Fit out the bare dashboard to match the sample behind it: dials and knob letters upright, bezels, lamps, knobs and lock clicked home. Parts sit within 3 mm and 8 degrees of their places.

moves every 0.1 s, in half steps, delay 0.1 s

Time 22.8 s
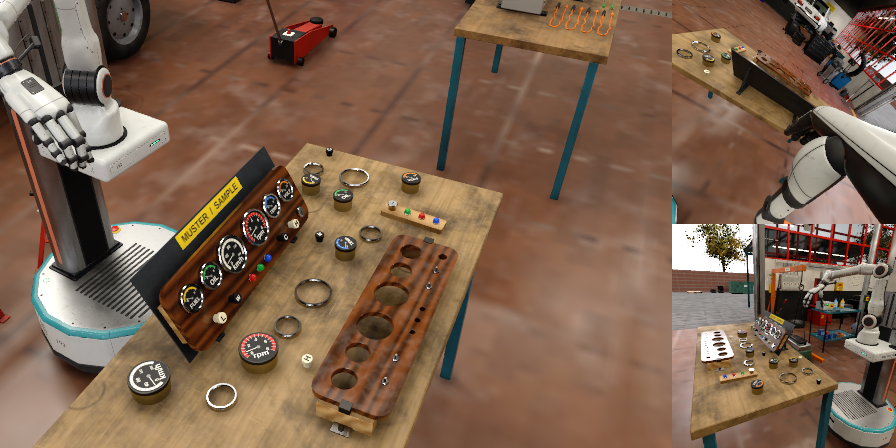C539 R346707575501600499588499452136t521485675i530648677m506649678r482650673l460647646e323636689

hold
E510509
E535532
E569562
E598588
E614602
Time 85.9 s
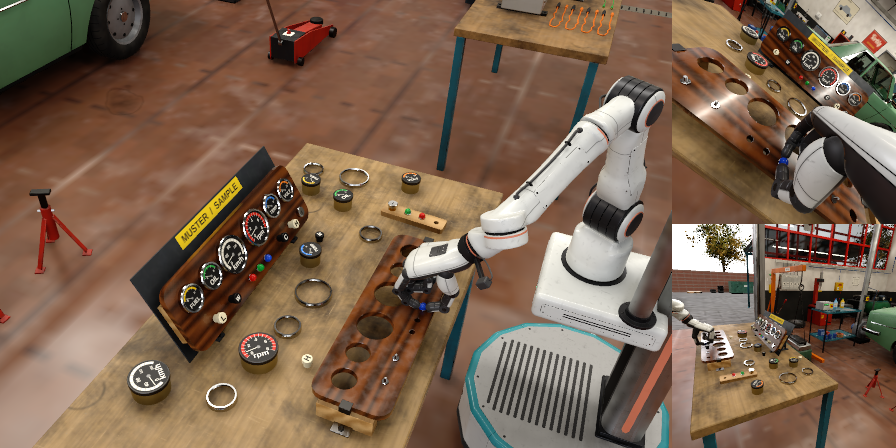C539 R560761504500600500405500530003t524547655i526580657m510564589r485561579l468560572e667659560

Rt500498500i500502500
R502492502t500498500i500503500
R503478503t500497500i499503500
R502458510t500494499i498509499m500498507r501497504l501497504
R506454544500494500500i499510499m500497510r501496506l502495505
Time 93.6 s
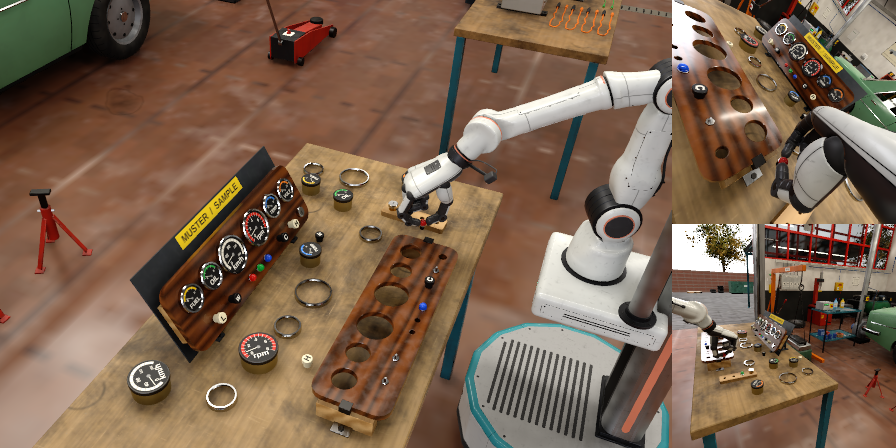C539 R565754567500600501401501488003t525548655i526581657m509564590r486560580l469559573e694656576

R485486407498516500500m500500499
R484486405498516500500l500501499
R483488401498514500500
R486488403498514502500
R486488403498516502500
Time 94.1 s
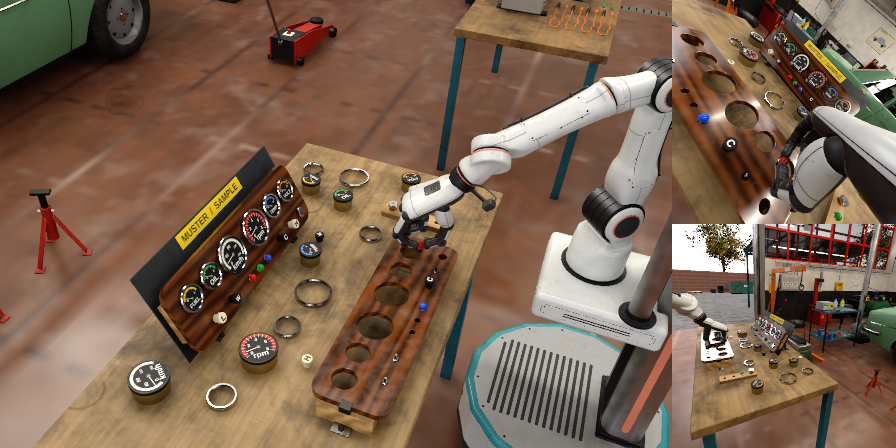C539 R560751540500600501400500503003t525548655i526581657m509564589r486561580l468560572e686655576

R486488403498516500500
R484490403498514500500
R484492403498514500500
R485494401498514500500
R486496403498514500500
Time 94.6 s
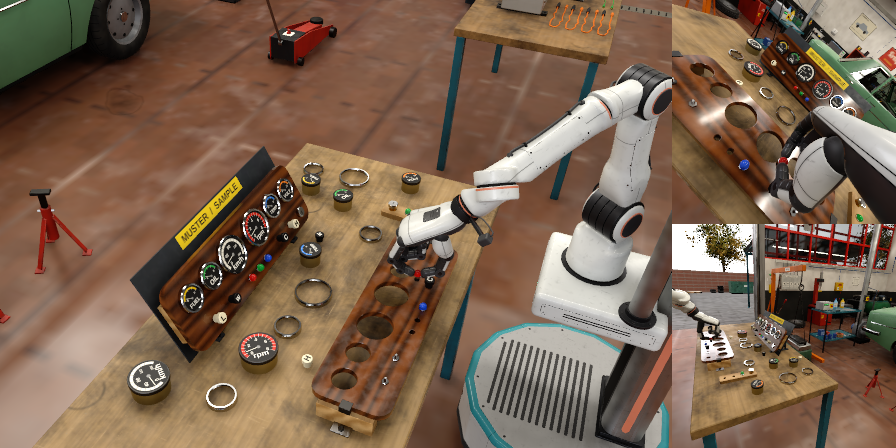C539 R556749512500600501402500518003t525548655i526581657m509564589r486561580l468560572e672657566

R486498405498514500500
R484506405498514500500
R485514409498514500500
R492526438
R498536474498502502500
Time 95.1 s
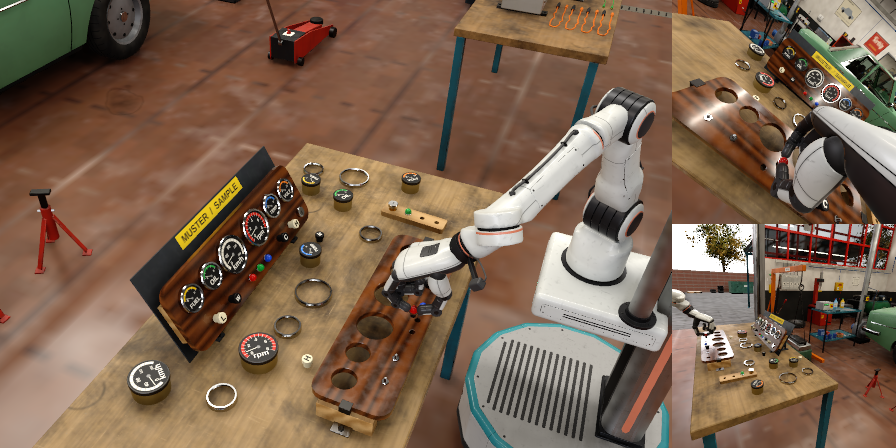C539 R553752487501600501405500530003t525548655i526581657m509564589r486561580l468560572e659664551

R499526494498500502500
Rt500506498i501494497r499501499
Rt500505498i501495497
Rt500503498i501497498l501499501
Rm500500502r500499502l501499502
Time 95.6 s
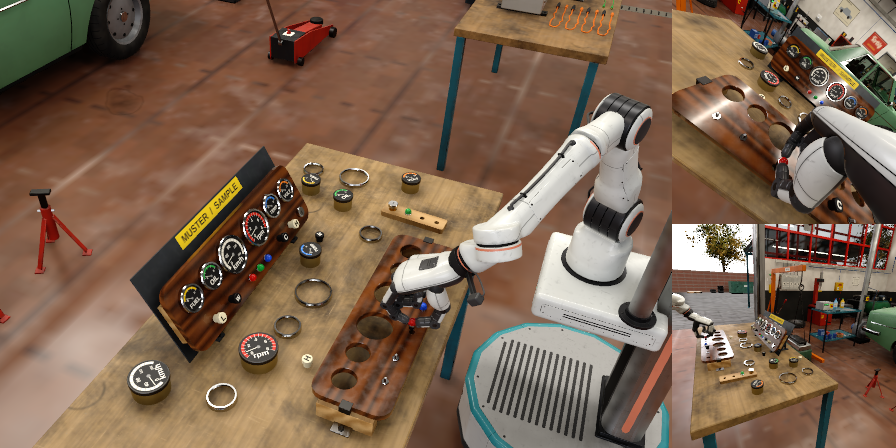C539 R552756486500600500405500530003t524548655i526581657m509564589r485561579l468560572e659664550

Rt500503499m500499503r500499503l502499503
Rm500499504r500499503l501499503
hold
hold
R506508499
